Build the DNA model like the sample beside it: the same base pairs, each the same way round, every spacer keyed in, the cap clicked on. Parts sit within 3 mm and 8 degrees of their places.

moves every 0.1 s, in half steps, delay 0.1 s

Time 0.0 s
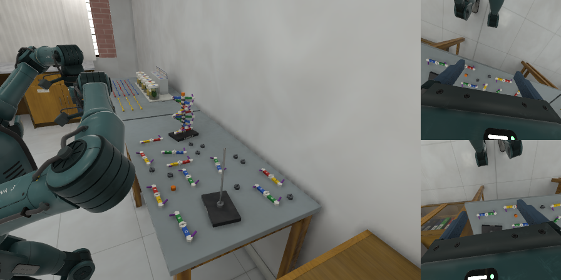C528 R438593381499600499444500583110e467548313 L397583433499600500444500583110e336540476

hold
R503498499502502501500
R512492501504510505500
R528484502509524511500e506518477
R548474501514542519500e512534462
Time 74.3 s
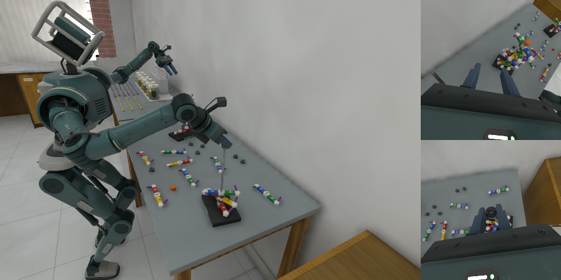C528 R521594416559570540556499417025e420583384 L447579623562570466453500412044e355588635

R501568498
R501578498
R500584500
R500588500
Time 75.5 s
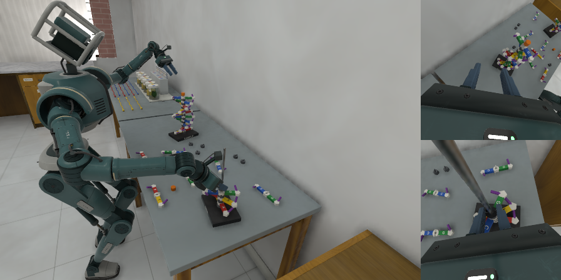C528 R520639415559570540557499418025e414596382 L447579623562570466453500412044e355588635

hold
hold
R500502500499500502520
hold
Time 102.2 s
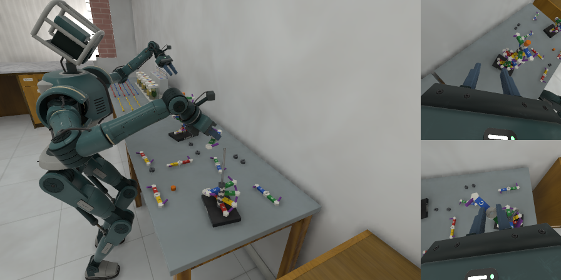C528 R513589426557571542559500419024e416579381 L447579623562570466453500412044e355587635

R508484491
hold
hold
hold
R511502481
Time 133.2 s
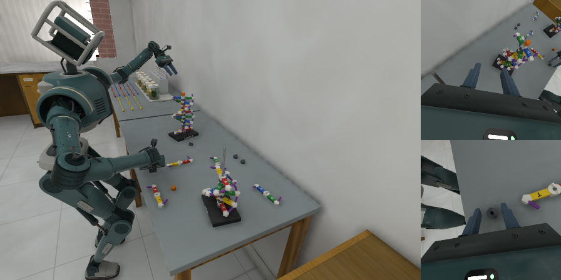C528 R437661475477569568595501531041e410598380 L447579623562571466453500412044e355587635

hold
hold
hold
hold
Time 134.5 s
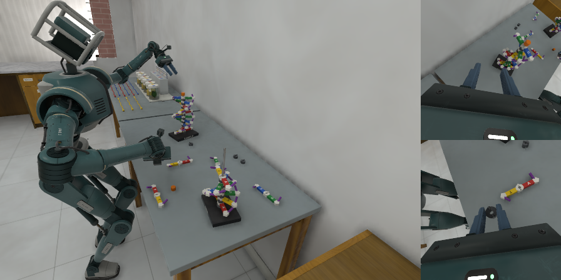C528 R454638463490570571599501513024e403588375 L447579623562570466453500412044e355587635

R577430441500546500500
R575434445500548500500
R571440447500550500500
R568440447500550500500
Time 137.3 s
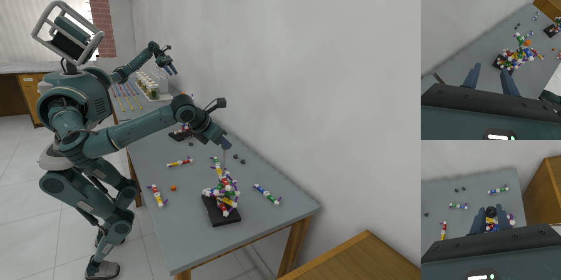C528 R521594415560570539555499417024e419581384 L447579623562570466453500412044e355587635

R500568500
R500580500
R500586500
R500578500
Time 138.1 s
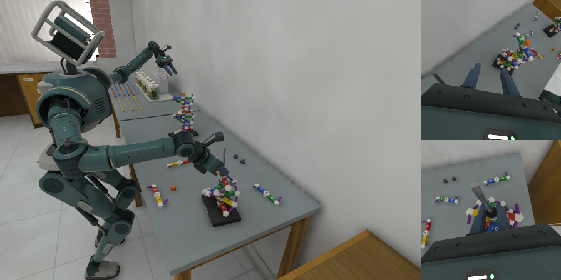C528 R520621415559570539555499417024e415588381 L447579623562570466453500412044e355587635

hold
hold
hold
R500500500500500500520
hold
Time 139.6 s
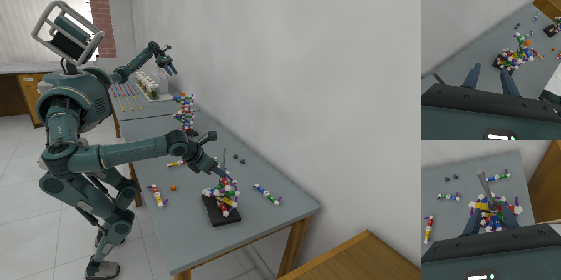C528 R511618414559570539556499417044e404585375 L447579623562570466453500412044e355587635

R421524555502490501500
R430538581502486501500
R438544601500480500500
R446548613500476500500
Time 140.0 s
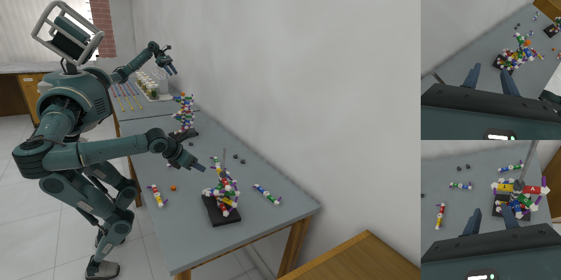C528 R495623428556570545563499422044e396583372 L447579623562570466453500412044e355587635

R453548618502474501500
R456546620501472503500
R459546620499472502500e550528522
R462546619500476500500e554530527
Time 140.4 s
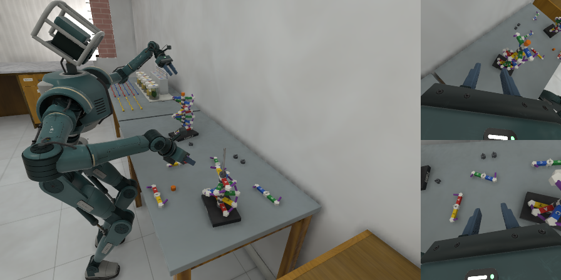C528 R484633453545571555577500436044e404588375 L447579623562571466453500412044e355587635

R464546619501478498500e558536535
R464550616500482500500
R466550610500486500500
R470550593500490500500
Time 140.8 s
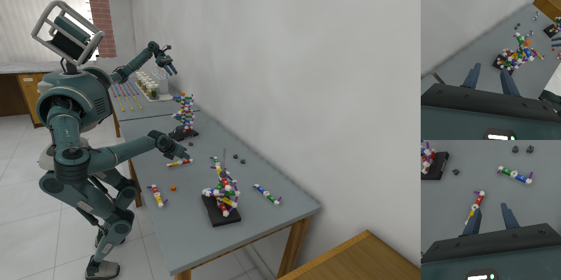C528 R477642476537570561585500448044e414594381 L447579623562571466453500412044e355587635

R477548572500492500500
R488538543
R494530520
R498518506
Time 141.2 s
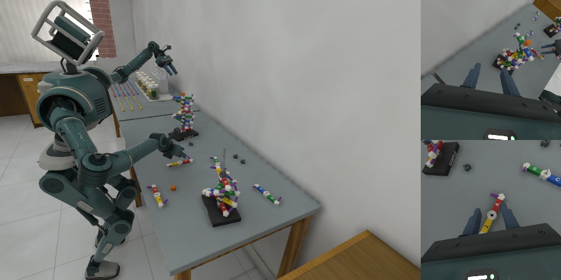C528 R471653492534570563588500453044e422604391 L447579623562571466453500412044e355587635

hold
hold
hold
R500514500
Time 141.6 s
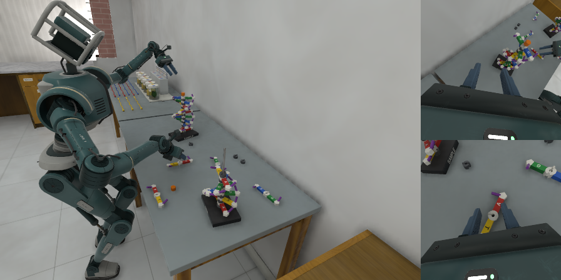C528 R471655492534570563588500453044e422605391 L447579623562570466453500412044e355587635

R498530499
R498534499
R499528502500500500471
R500516500
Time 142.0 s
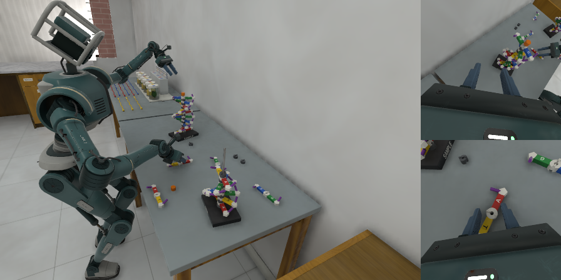C528 R471661492534570563588500453041e421608392 L447579623562570466453500412044e355587635

hold
hold
hold
hold
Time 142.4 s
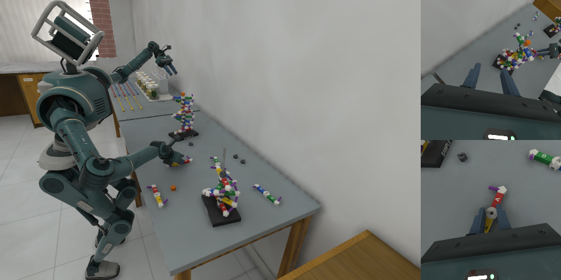C528 R471661492534570563588500453024e421608392 L447579623562570466453500412044e355587635

R500498500
R502480497e505484496
R506458492
R518434474500506500500
R530418453502514501500
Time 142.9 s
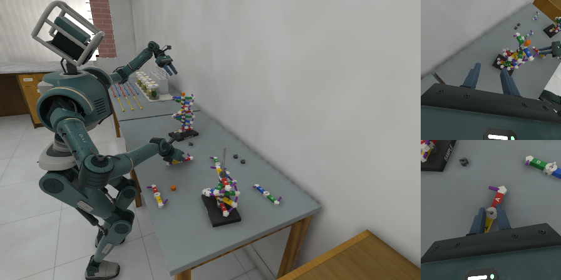C528 R473653490535570562587500451024e421603389 L447579623562571466453500412044e355587635

R543412435502520501500
R549410425500528500500
R554412418500536500500
R553416415500544500500
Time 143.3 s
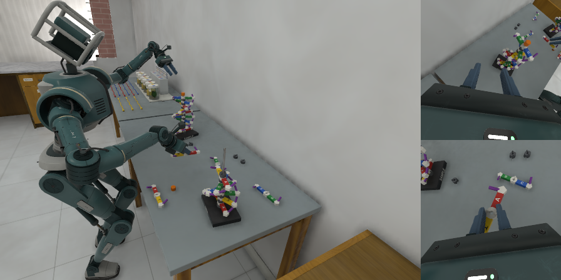C528 R483634474547570554575500434024e416594382 L447579623562570466453500412044e355587635

R552424417500548500500
R552426421498550499500e494470491
R551428423498550499500
R549428422500550500500
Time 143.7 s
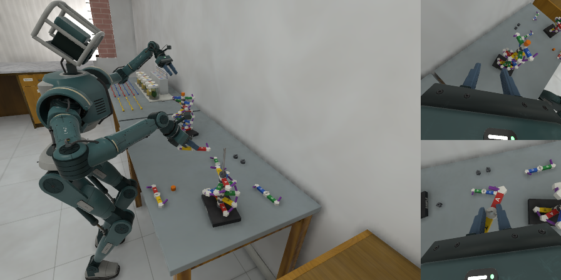C528 R493619459562570536551499414024e414589380 L447579623562570466453500412044e355587635

R550426420500550500500
R553420415500548500500
R553420415500540500500
R551422419500532500500
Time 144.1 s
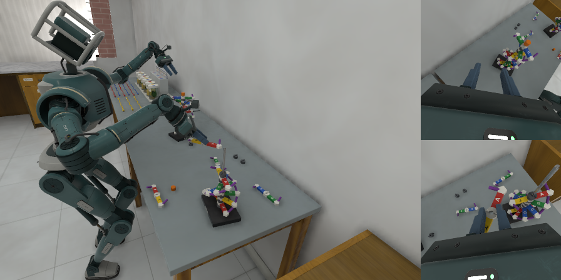C528 R506601439570570510514500401024e418584383 L447579623562570466453500412044e355587635

R544432429498524499500
R537446443498518499500
R527460458498512499500
R515476474500506500500
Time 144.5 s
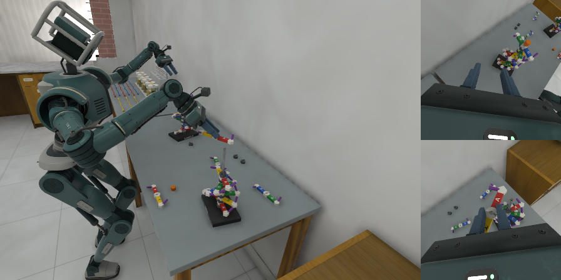C528 R515588426571570499499499400024e422581386 L447579623562570466453500412044e355587635

R508488488
R502496497
hold
hold
hold
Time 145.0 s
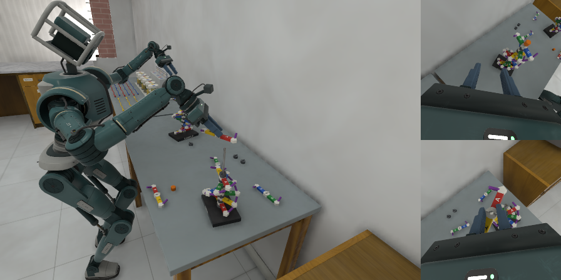C528 R516587424571570498498499400024e422581386 L447579623562570466453500412044e355587635

hold
R501502503
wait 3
R508500481500502500500
R519500462500506500500
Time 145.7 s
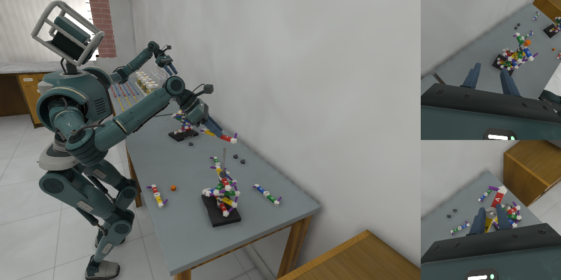C528 R516587424571570498498499400024e422581386 L447579623562570466453500412044e355587635

R525508454500506500500
R524516458498506499500
R515522471
R505522489
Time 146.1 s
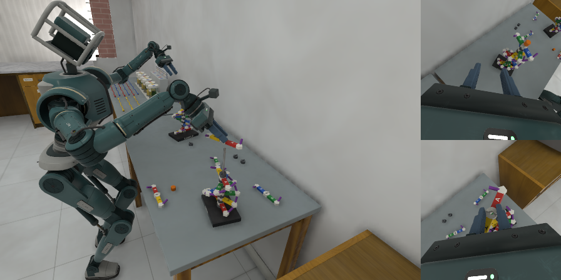C528 R521589415571570495494499400024e422582386 L447579623562570466453500412044e355587635

R499522497
R500526500
R500542500
R500560500
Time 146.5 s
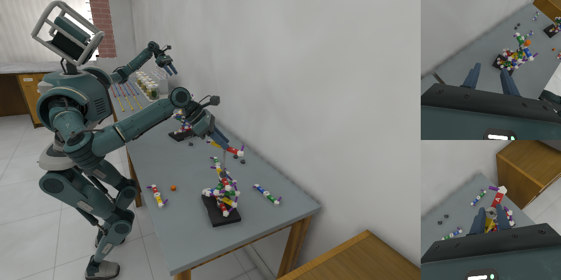C528 R521594414571570494494498400024e421583385 L447579623562570466453500412044e355587635

R500576500
R500580500e487510491
R500572500e490508493
R500558500
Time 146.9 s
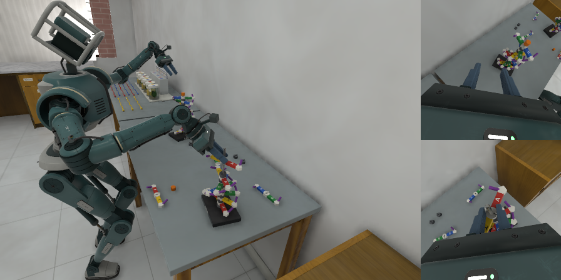C528 R521611414571570494494498400024e417587382 L447579623562570466453500412044e355587635

R500538500
R500520500
R499510502
hold
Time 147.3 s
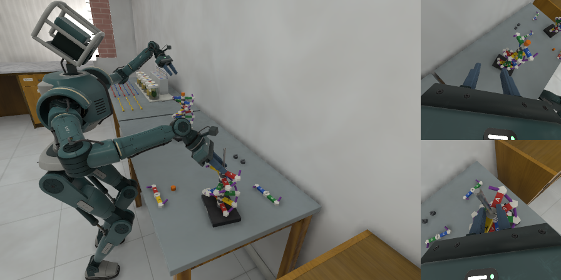C528 R521618414571570495494499400024e417588382 L447579623562571466453500412044e356588635

R500502500
hold
R500502500502500501520
hold
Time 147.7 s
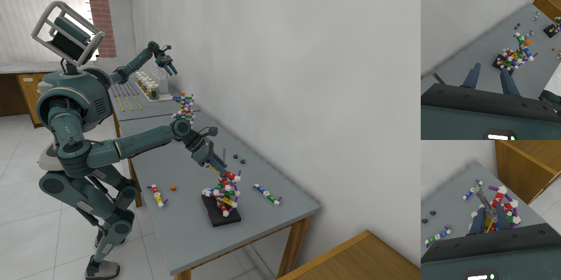C528 R521618415571570495494499400025e417588382 L447579623562570466453500412044e355588635

hold
hold
R497496501
R485486504
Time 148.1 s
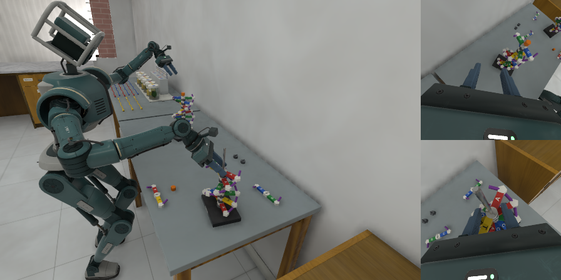C528 R521619415571570495494499400044e416588382 L447579623562571466453500412044e355588635

R469472510
R456460535500496500500
R453460565500488500500
R460476589499482502500
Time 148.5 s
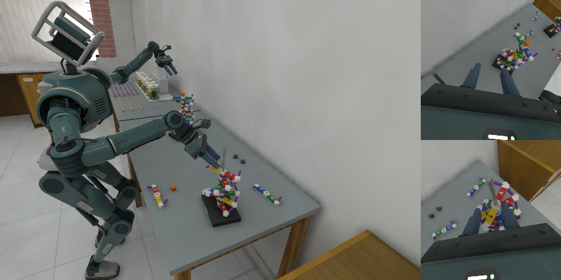C528 R513612420572570497496499400044e414587380 L447579623562570466453500412044e355588635

R469494602499478502500
R473512617500472500500
R471526626500464500500
R472534629500456500500e531514526
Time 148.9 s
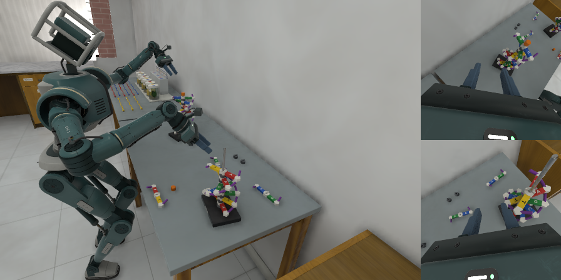C528 R506612443571570510515499401044e418587383 L447579623562571466453500412044e355588635

R473538624500452500500e527514524
R472538619502448501500e528516526
R474538608502448501500e525518524
R475538604500448500500
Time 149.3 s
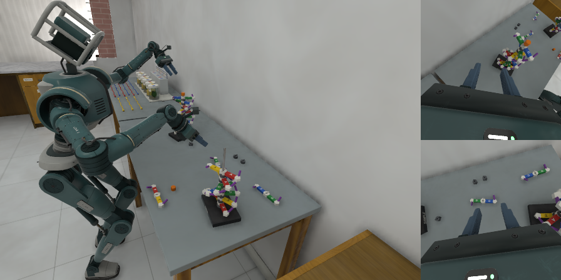C528 R499621472560570538554500416044e425592390 L447579623562570466453500412044e355587635

R475536599500448500500
R476538602500448500500
R476538602500448500500
R472542607500448500500
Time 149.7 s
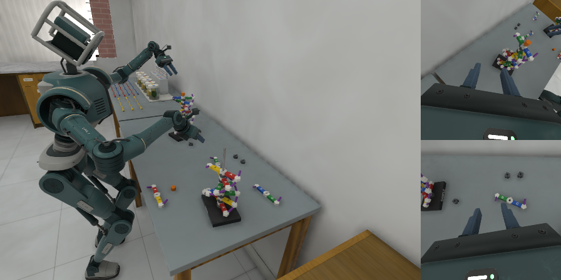C528 R493629495541571558582500443044e433597399 L447579623562571466453500412044e355587635

R471546613500450500500
R470546620501454498500
R472548619501460498500
R470552618500466500500
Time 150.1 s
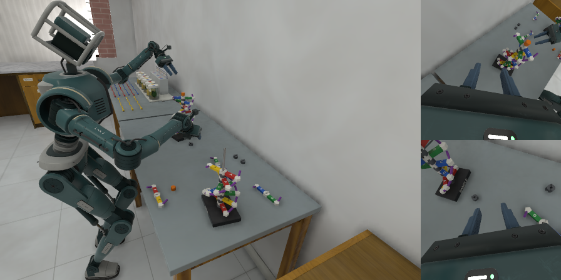C528 R488638517521570568596500470044e439602412 L447579623562571466453500412044e355587635

R472552612500472500500
R477550596500478500500e514520582
R482548575500484500500
R489538544
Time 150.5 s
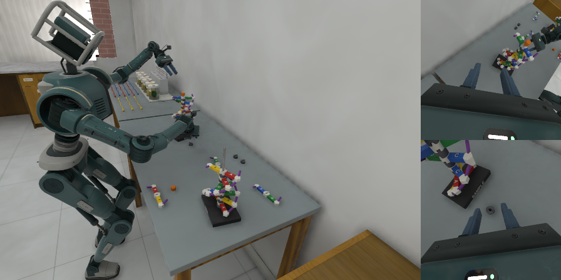C528 R482649539507570571600500490044e444608432 L447579623562571466453500412044e355587635

R495532518
R499518504
hold
hold
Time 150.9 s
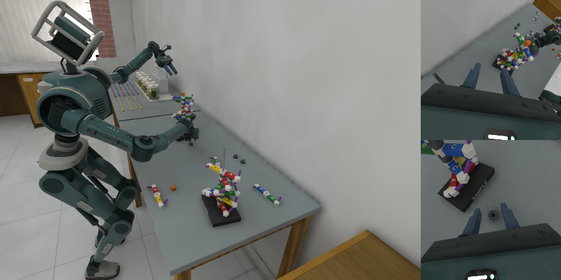C528 R481655543506570571600500492044e443611438 L447579623562570466453500412044e355587635

hold
hold
R501498498
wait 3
R500518500500502500500
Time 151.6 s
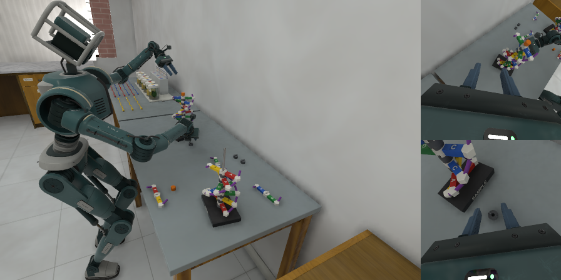C528 R481655543506570571600500492044e443611438 L447579623562570466453500412044e355587635

R499534502500504500500
R499538502
R500530500500502500471
R500518500
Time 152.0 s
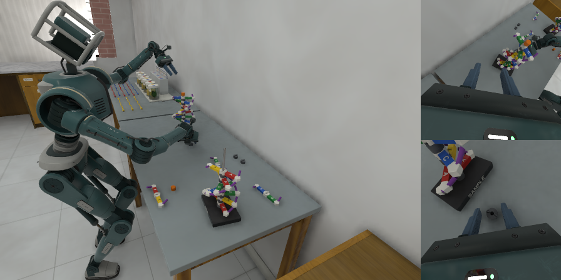C528 R480662543507570571599500490038e442614439 L447579623562570466453500412044e355587635

hold
hold
hold
hold
R500496500
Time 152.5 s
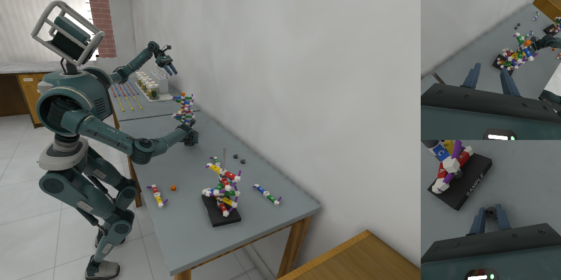C528 R480662543507570571599500489024e442615439 L447579623562570466453500412044e355587635

R501482498
R501460498
R504432498500504500500
R507410497500508500500
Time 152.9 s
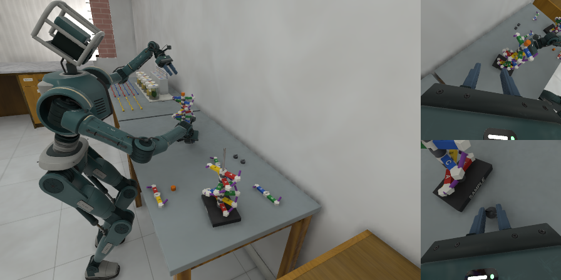C528 R481654543509570571599500488024e443611437 L447579623562570466453500412044e355587635

R511392495500516500500
R513384495500524500500
R516382494500532500500
R517382492500536500500
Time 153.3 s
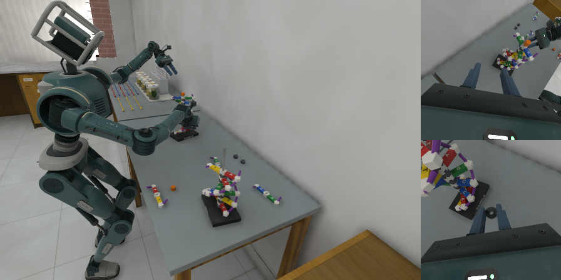C528 R484630542521570568596500471024e447599435 L447579623562570466453500412044e355587635

R516382491500540500500
R516380491500540500500
R515382493502536501500
R516390494502528501500
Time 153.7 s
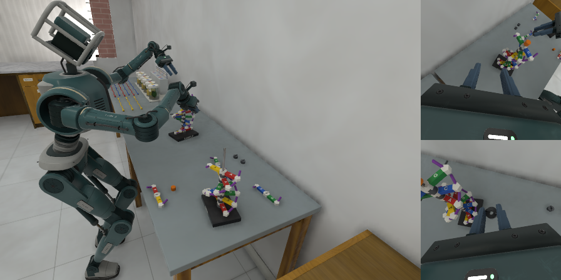C528 R488604540539570560584500445024e450585437 L447579623562570466453500412044e355587635

R513406495500520500500
R511422495500514500500
R507446497500508500500
R504466498500504500500
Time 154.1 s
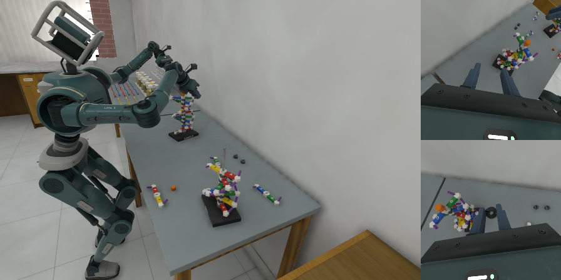C528 R490588539546570555577500436024e450576441 L447579623562570466453500412044e355587635

R503484499
hold
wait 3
R500502500
hold
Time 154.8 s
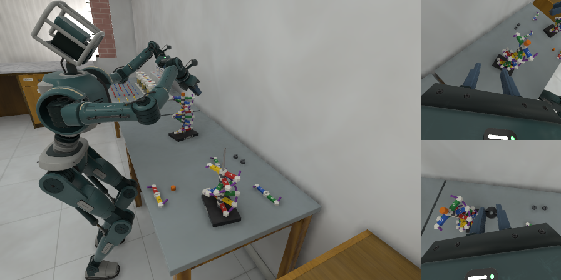C528 R491585539546570554576500436024e450573442 L447579623562570466453500412044e355587635

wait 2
B500499500
B501496499
B502493497
B504489495
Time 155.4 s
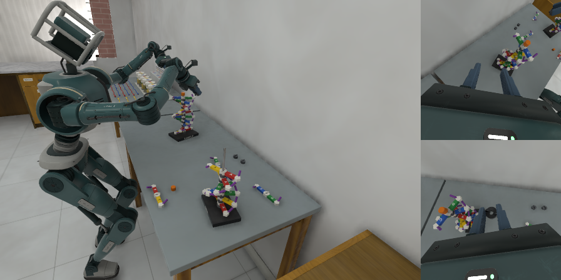C528 R492585537546570554576500435024e450573440 L449579622562570466452500412044e356587633

B505485493
B506482492
B506479491
B507475489
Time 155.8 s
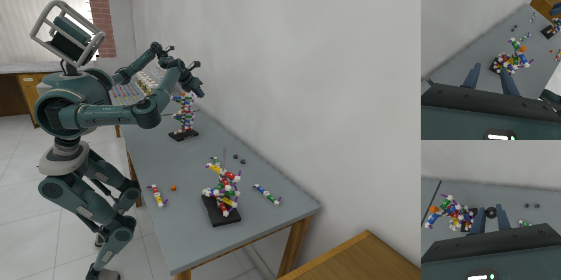C528 R496585527548570553575500433024e453573431 L455579613561570464450500413044e363587626

B509472488
B510470487
B510468486
B510466485
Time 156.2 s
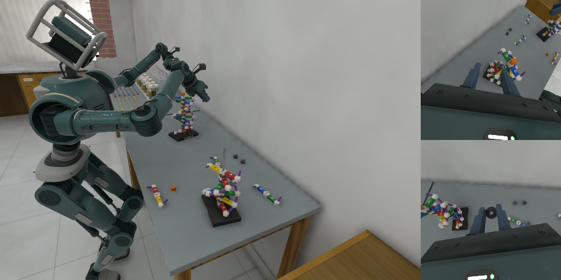C528 R504585509550570551572500431024e456573415 L466579596560570462447500415044e375587614

B510464484
B511463484
B512462484
B512461483
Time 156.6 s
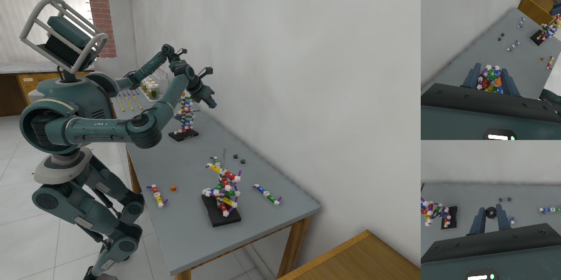C528 R511585490552570549569500428024e459573400 L477579578558570460443500418044e385587602

B511461483
B511462483
B512462483
B512463484
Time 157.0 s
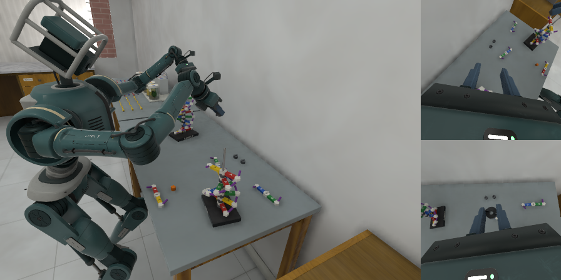C528 R518585466554570546565500424024e462573379 L489579556556570457439500421044e398587584

B511464485
R499500502 B510465485
B509468486
B509471487
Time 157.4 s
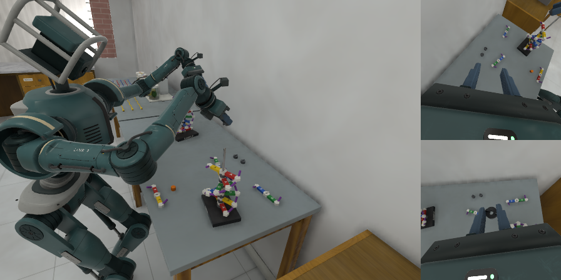C528 R525585441557570544561500421024e464574354 L500579532554571454435500424044e412587563

B509473488
B508476490
B506479491
B505482492
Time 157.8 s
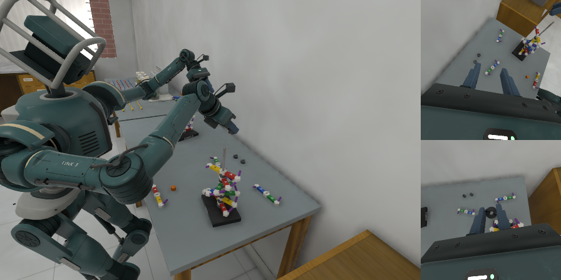C528 R528585427558570542559500419024e464574344 L506579519552571452433500426044e418587554

B504486494
B503489495
B502493497
hold
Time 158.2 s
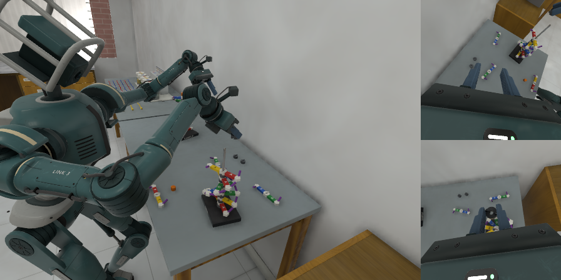C528 R529585418559570541557500418024e464574334 L509579511552571451431500427044e423587545

hold
hold
hold
hold
